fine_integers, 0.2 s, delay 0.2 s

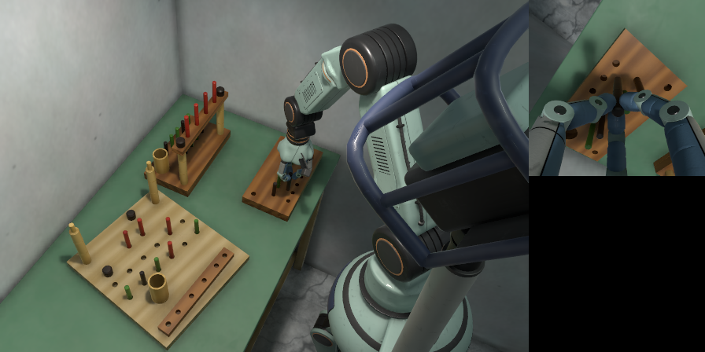R 321 -232 140, 0 1 -100, 99 16 0, 6, tips 0 -10 146, 10 6 146, -10 5 146. Camera 98 601 1207, 21 -58 -78, -90 -42 7
32093,-23180,14047,-20265,-23885,-95,592,0,-973,14564,1002,590,14577,-1017,540,14589

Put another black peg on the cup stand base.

31278,-32800,13334,-19747,-24411,63,0,0,388,13779,-865,-498,13310,869,-424,13342
